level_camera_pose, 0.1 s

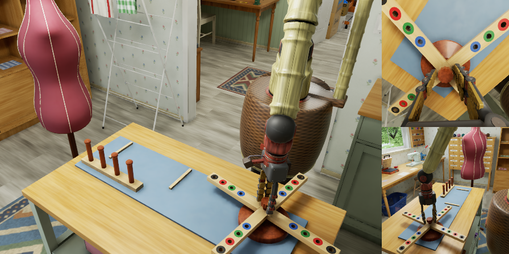R 243 771 771, -1 100 0, -13 0 99, 46. Camera 875, 0 54 84, 100 0 0
R561693443499600500487500599046

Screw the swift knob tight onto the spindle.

R561693443500600500440500580046
